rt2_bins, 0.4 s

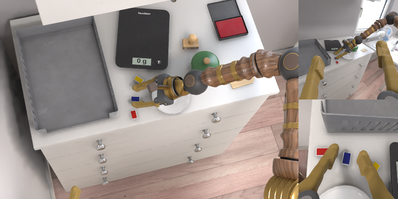R 534 -329 40, 65 41 -64, 53 -85 0, 37. L 423 28 322, 17 -98 -7, -89 -19 41, 100. Camera 278 142 1479, 14 -31 -94, -83 -55 6

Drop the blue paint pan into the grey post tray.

0 130 128 120 126 129 128 160 128 128 128 128 128 128 0
